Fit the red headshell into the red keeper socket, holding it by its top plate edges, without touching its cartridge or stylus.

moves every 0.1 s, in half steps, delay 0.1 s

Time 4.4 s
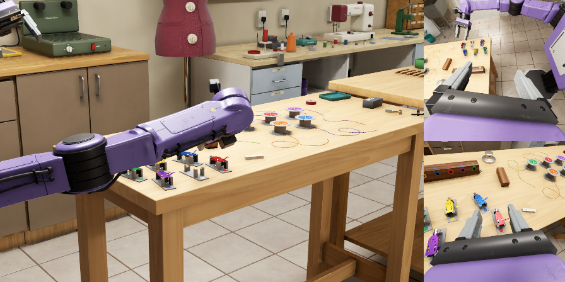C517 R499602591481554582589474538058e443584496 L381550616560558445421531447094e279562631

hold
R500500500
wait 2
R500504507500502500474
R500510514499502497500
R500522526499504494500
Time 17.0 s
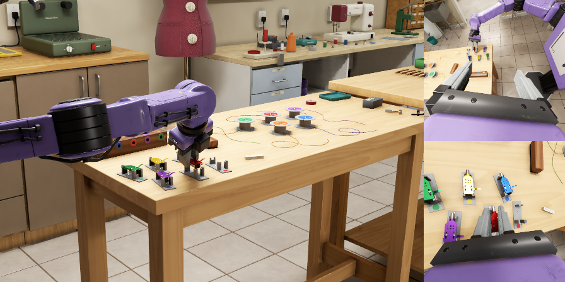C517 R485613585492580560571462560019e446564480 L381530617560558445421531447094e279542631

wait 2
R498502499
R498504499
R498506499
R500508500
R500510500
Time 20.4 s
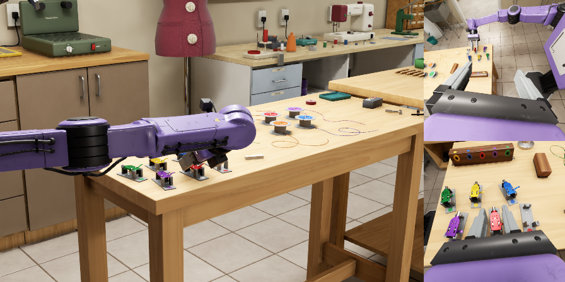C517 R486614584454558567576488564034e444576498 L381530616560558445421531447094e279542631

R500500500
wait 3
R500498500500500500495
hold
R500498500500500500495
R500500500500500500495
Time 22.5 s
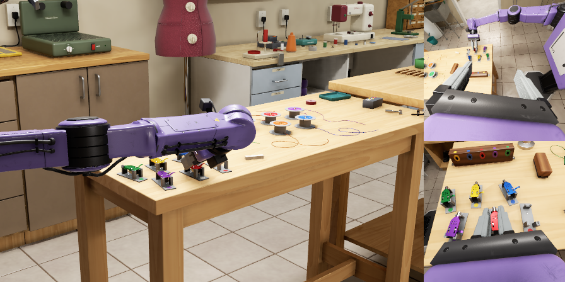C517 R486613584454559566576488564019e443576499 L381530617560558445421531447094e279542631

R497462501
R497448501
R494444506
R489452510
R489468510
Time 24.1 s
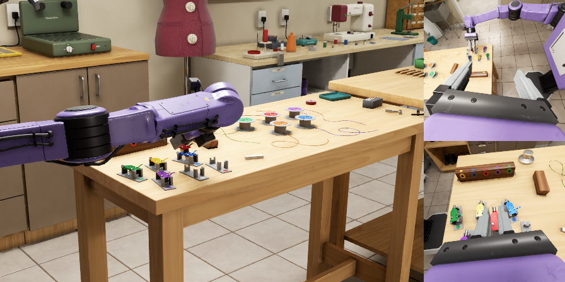C517 R476603594453559566576489564019e444570496 L381530616560558445421531447094e279542631

R397504595
R402512592e489500531
R419528581e486506536
R436540566
R451542554
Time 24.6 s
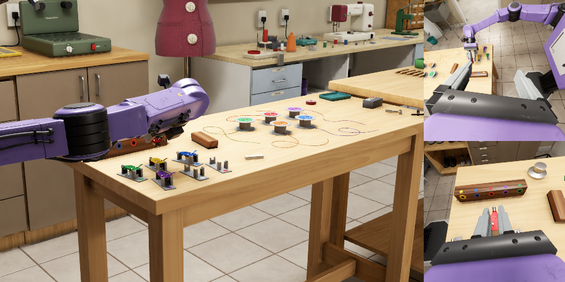C517 R458606611453559566576488564019e442571502 L381530617560558445421531447094e279542631

R460536543
R472524532
R480512523
R490504512
hold
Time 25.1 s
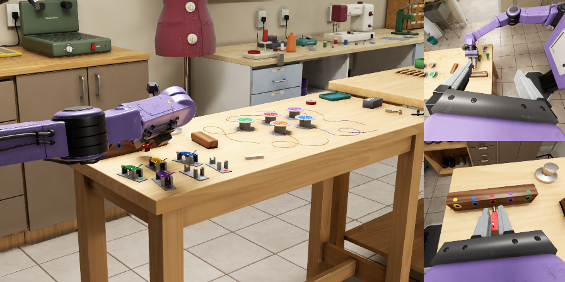C517 R452611618454559566576488564019e440573506 L381530617560558445421531447094e279542631

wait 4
R500500500
hold
hold
R495500504
R491500506500498500500
R490500508
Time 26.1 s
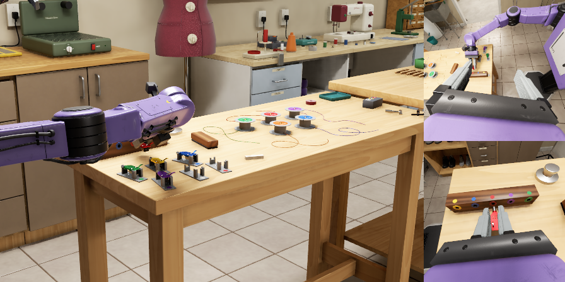C517 R452611618453559566576488564019e440573507 L381530617560558445421531447094e279542631

R493500507
R493500507
R493500507
R492500509
R492500509
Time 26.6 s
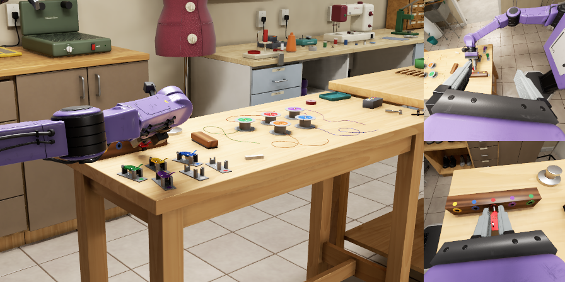C517 R450611620453559566576488564019e439574508 L381530616560558445421531447094e279542631

hold
hold
hold
hold
R494500506
R491500511
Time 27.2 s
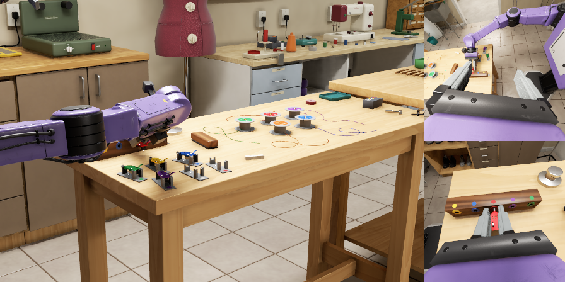C517 R450611621453559566576488564019e439574509 L381530616560558445421531447094e279542631

R487500516
R485500516
hold
hold
hold
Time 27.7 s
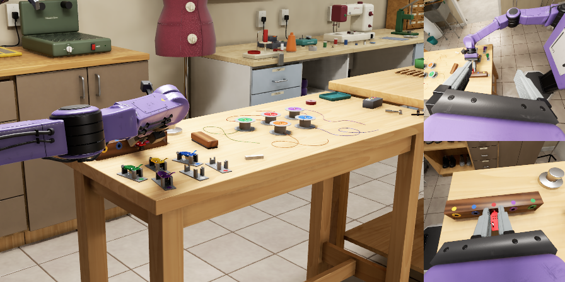C517 R448611622453559566576488564019e438573510 L381530616560558445421531447094e279542631

R495500504
R499500502 L499500502
R500500500
hold
hold
L500500500
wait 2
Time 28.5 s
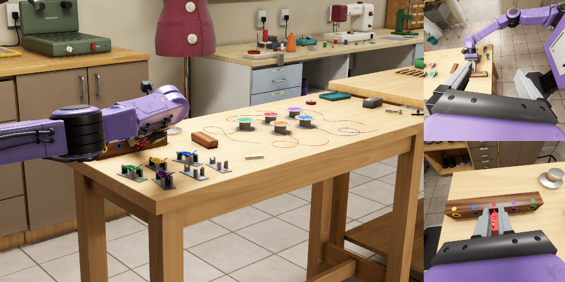C517 R448611622453559566576488564019e438574510 L381530616560558445421531447094e278542631

R499500502
R498500503500500500510
R498500503500500500509
R499498502
R502492497
R505480492500500500540
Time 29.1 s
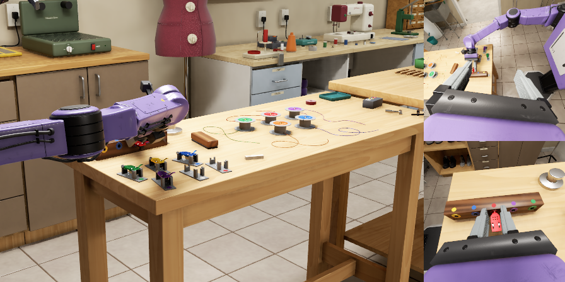C517 R448611622453559566576488564028e438574510 L381530617560558444421531447094e279542631

R514460483500500500540
R522440474500500500540
R536418456500500500526
R546404444
R554400435
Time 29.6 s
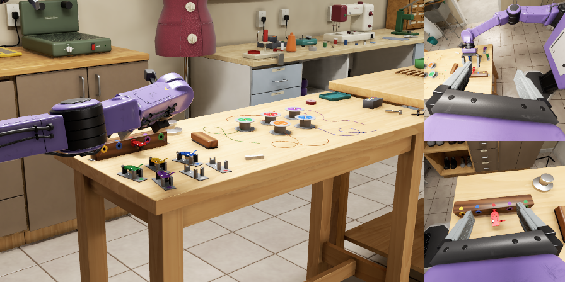C517 R454598615453559566576488564094e440568506 L381530617560558444421531447094e279542631

R555406433
R546426444
R534446458
R518468476
hold
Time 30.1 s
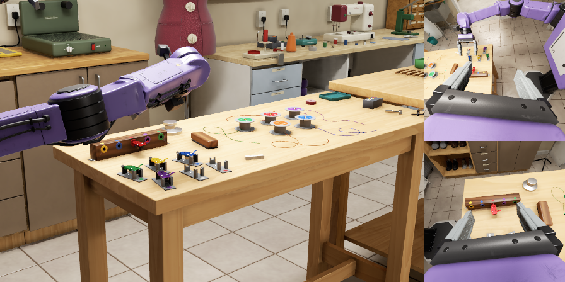C517 R461586606453559566576488564094e442562500 L381530616560558445421531447094e279542631

R503494495
hold
hold
hold
R500500500
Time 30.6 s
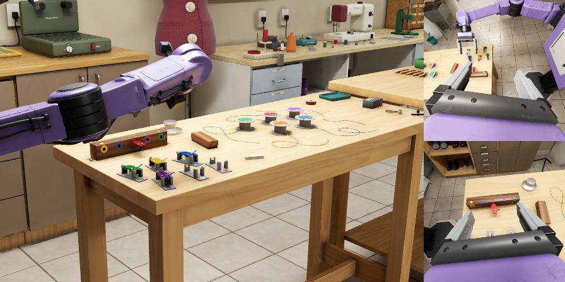C517 R462585606453559566576488564094e442562500 L381530616560558445421531447094e279542631

hold
hold
hold
hold
hold
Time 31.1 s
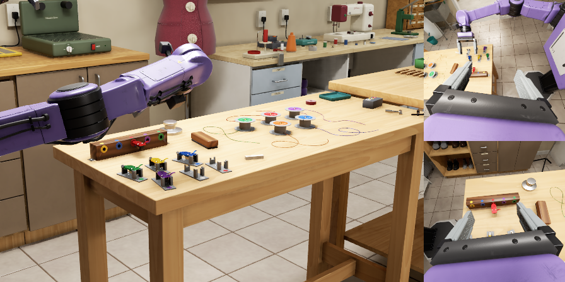C517 R462585606453559566576488564094e442562500 L381530616560558445421531447094e279542631

done
